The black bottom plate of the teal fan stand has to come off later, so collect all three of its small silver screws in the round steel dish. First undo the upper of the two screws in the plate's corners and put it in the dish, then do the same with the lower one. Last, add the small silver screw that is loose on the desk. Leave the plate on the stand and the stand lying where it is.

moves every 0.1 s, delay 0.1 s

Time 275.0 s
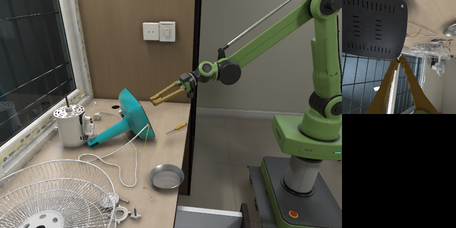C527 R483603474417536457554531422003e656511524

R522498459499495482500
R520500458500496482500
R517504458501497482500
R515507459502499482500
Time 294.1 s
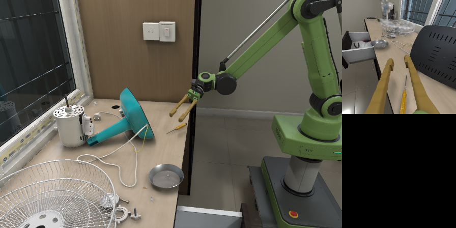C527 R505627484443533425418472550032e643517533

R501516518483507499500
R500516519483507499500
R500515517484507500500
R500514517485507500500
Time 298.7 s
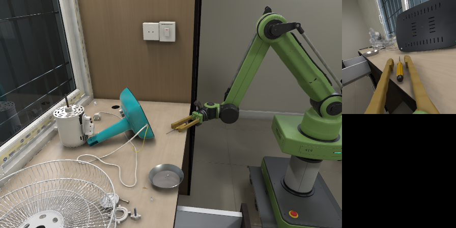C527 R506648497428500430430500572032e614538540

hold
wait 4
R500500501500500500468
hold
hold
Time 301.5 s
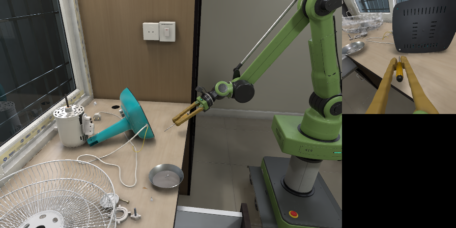C527 R505635488418544464454485587010e652512526

R495499492510509507500
R495499492508507507500
R497499494506505506500
R498499498504503505500
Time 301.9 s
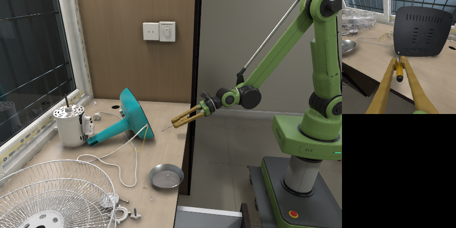C527 R503634484410539479466470589010e652513520

R499499500
R499500502501501500500
R500500502
hold
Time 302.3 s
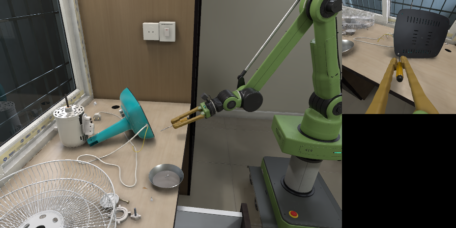C527 R503634483409536483470466589010e651513519

hold
hold
hold
R500500503
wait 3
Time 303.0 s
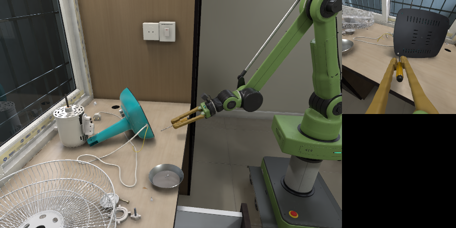C527 R503634483409537483470466589010e651513519

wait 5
R495501500
R490502498
R489503497
R492501498
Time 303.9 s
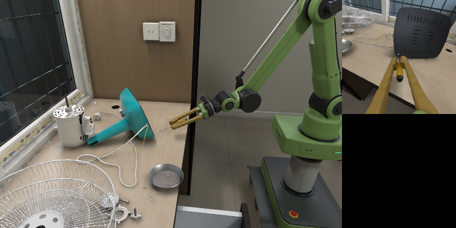C527 R500635482409537483470466589010e649514518

R495500500
R498500501
hold
hold
hold
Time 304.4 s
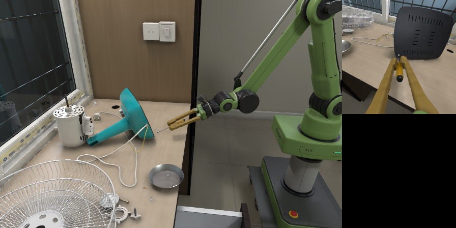C527 R498636482409537483470466589010e647515518

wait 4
R499499501
R498500501
R498500501
hold
hold
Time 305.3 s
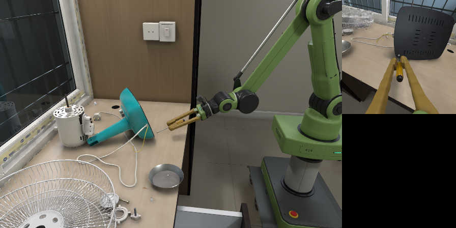C527 R498636481409537483470466589010e647515517

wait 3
R499500501
hold
R499500501
R499499501
R498500501
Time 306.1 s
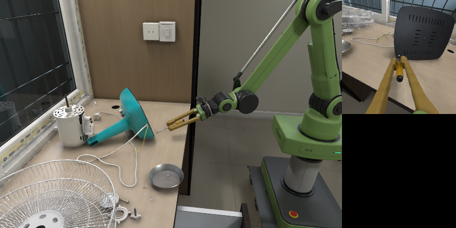C527 R498636481409537483470466589010e647515517

hold
hold
R499499501
hold
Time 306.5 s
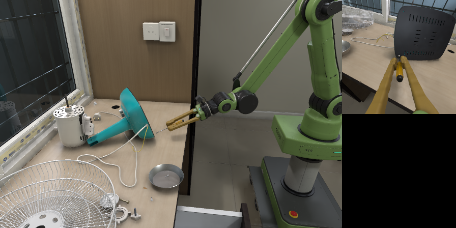C527 R497636481409537483470466589010e646516517

R499500501
R499500502
hold
R499500501
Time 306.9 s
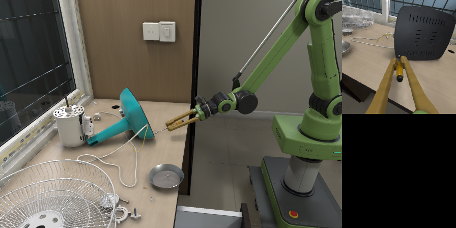C527 R497636481409537483470466589010e646516517

R499500501
R499500501
hold
R499500501
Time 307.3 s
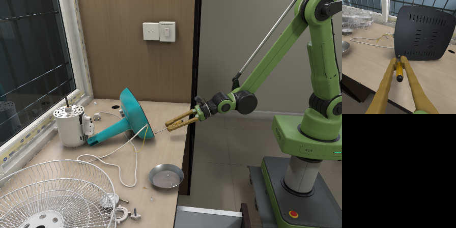C527 R496636481409537483470466589010e646516517

R498500501
hold
hold
R499500501
hold
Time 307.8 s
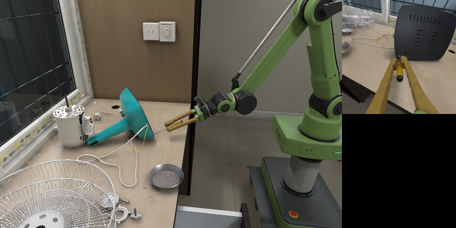C527 R496637480409537483470466589010e645516517

hold
R499499502
R498500501
R500499502
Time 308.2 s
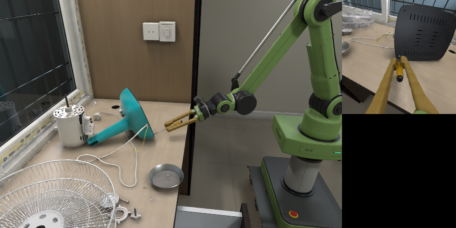C527 R495637480409537483470466589010e645516517

hold
hold
hold
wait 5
R501500502500499500500
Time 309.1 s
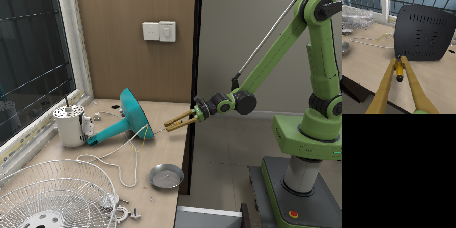C527 R495637480409537483470466589010e645516517

hold
R500499502
R498500501
hold
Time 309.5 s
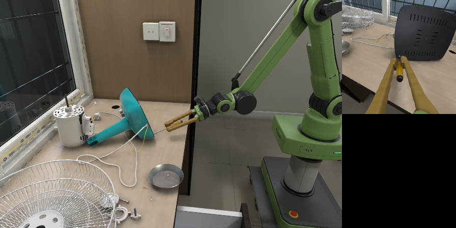C527 R495637480409537482469466589010e645516517

hold
R499499502
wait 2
R499500501
R498500501
hold
R498500502
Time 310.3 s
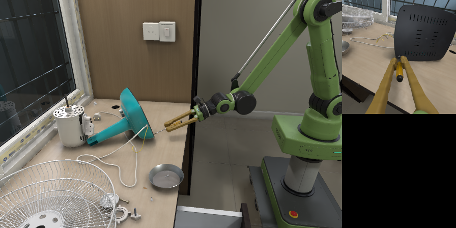C527 R495637480409537482469466589010e645517517

hold
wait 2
R498500501
R497500501
hold
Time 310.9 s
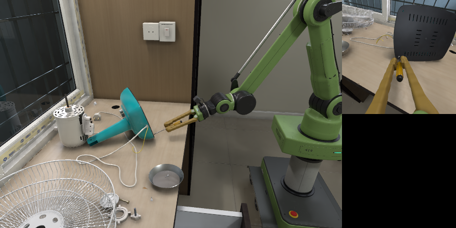C527 R495637480409537482469466589010e644517517

hold
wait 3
R501499502
R503498503
R504498502
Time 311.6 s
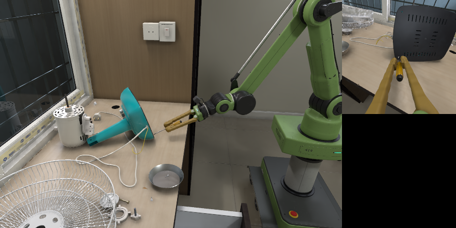C527 R495637480409537482469466589010e644517517

hold
R500500501
hold
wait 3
R500502501
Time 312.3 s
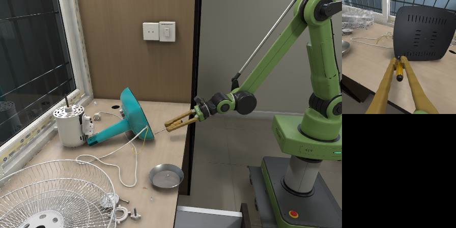C527 R496637480409537482469466589010e645516517

R499503500
R498503500
R498501500
R498500501
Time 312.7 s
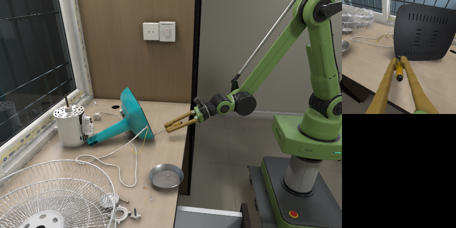C527 R495638480409537482469466589010e644517516

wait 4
R498500501
R497501501
hold
hold
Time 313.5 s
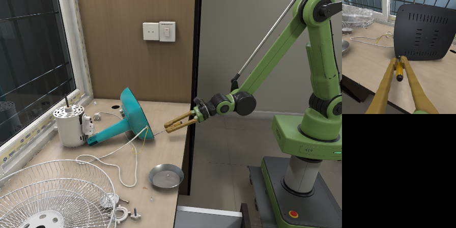C527 R495638480409537482469466589010e644517516

hold
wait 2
R498501500518492504500
R498502499536485508500
R499502499544482509500
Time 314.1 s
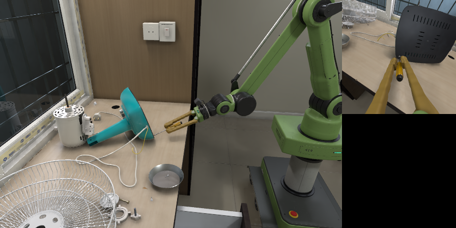C527 R495638479409536482465450579010e643517516

R500502499545482509500
R500503500546481509500
R501503501546481509500
R500503501545482509500
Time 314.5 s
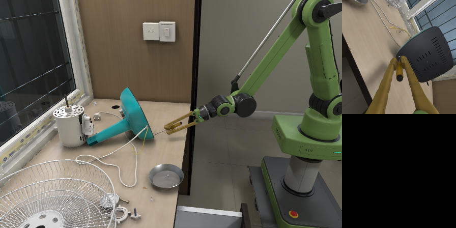C527 R495639479409536482461410520010e643518516

R500503502544482509500
R500503502543482509500
R500502502531487506500
R500501501514495503500
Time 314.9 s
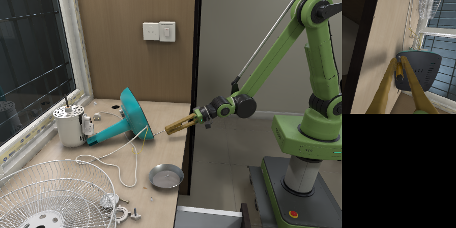C527 R496640479409536482475414455010e642518516

R499500501
hold
hold
hold
R498500501
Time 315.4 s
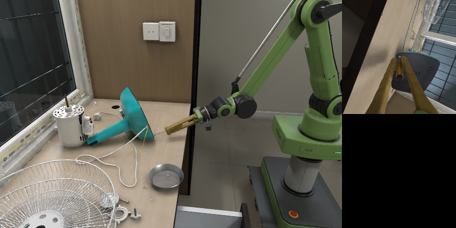C527 R496641479408536482477417449010e641518515

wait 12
R498501502517492503500
R498502503535485507500
R498502504543482509500
R498502504543483509500
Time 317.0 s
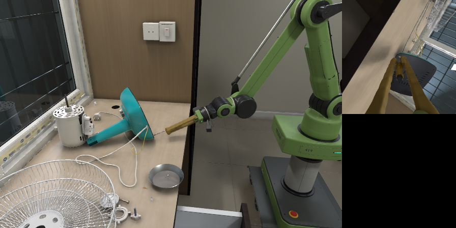C527 R496641479409536482487432428010e641518516

R498501504544483509500
R497501505544483509500
R497501505544482509500
R497500505544482509500
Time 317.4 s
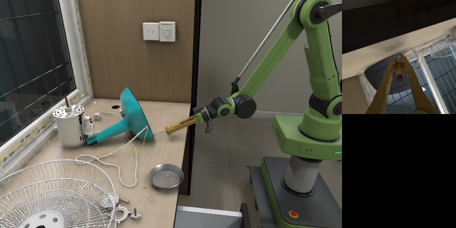C527 R496642480409536482515488402010e641519516

R497500504544483509500
R497499504536486507500
R497500503519492504500
hold
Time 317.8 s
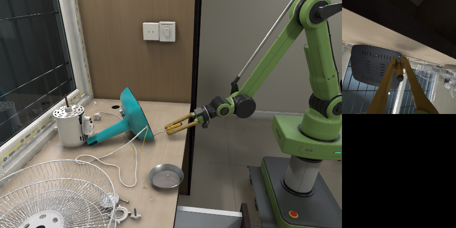C527 R496641482409536482535547419010e641518516

hold
hold
hold
R497499503517493504500
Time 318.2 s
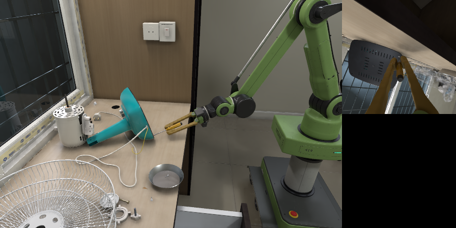C527 R496641482409536482536551422010e641519517

R497499503535486507500
R496498504543483509500
R496497503544483509500
R496497503545483509500
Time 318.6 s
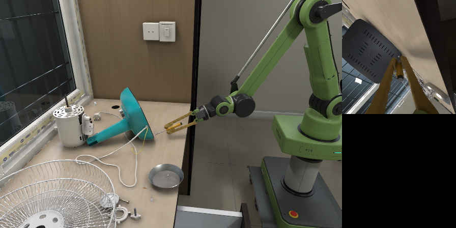C527 R495641482409536481541583463010e641518517

R497497502545482510500
R497497502545482510500
R497497501545482510500
R497497500545482510500
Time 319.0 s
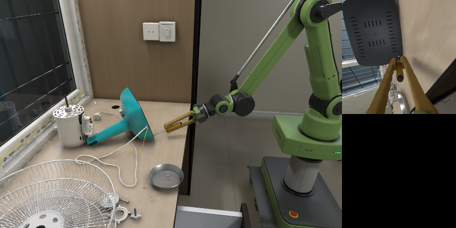C527 R495639482409537482530590532010e642518517

R497497500545482510500
R497497499545482510500
R498498499546481510500
R498498498545481510500
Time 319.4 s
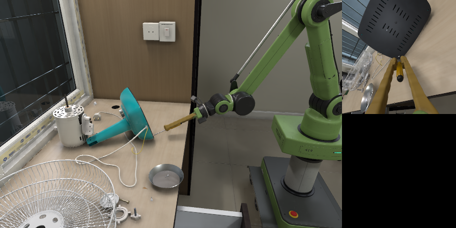C527 R494638482409537482504552586010e643517517

R498499499531487507500
R498500500514494503500
R498500501
hold
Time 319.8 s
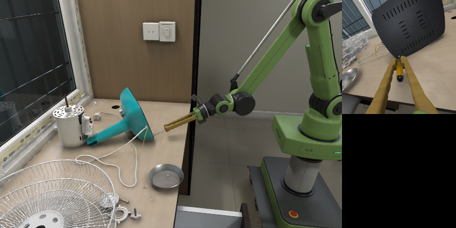C527 R494638481409536482487517598010e643517517

hold
R501499502
R503498502496501500500
R503499503481507496500
R502501504464514492500
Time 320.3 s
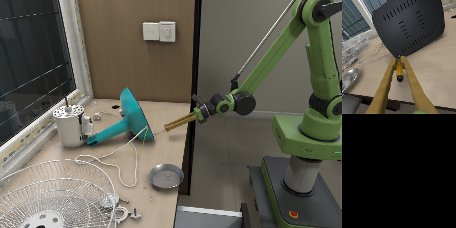C527 R495638481409536482489522597010e643517517

R501501504455518491500
R501502504454519491500
R500502504455518490500
R500502503455517490500
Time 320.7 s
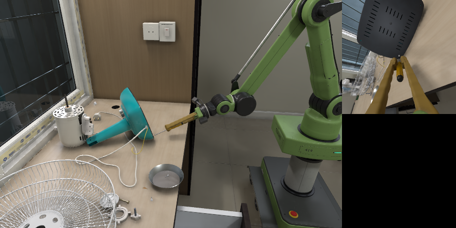C527 R496639482408536482517575564010e643517517

R501502503456517491500
R501502502456518491500
R501502502455518490500
R501502501456517490500
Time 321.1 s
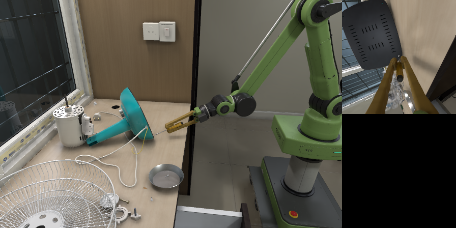C527 R496640482408536482537593499010e642518517

R501502501456517491500
R501502500455518491500
R501502499455517491500
R502501499456517491500
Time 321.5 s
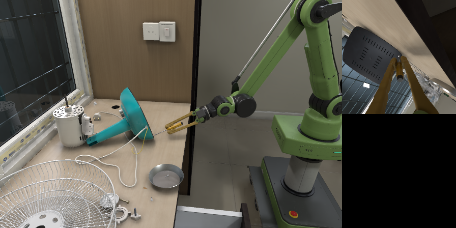C527 R496641482408536482539566435010e642518517

R501500499457517491500
R501500499457517491500
R501500499457516491500
R501499498457516491500
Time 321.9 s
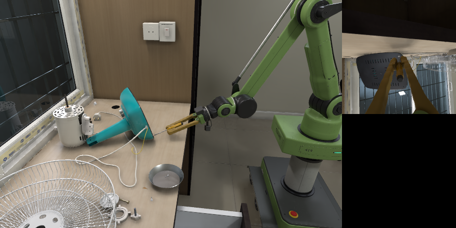C527 R497641481408536482522508403010e642518516

R500498498457517491500
R500498499457517491500
R500498499456517491500
R499497500455517491500
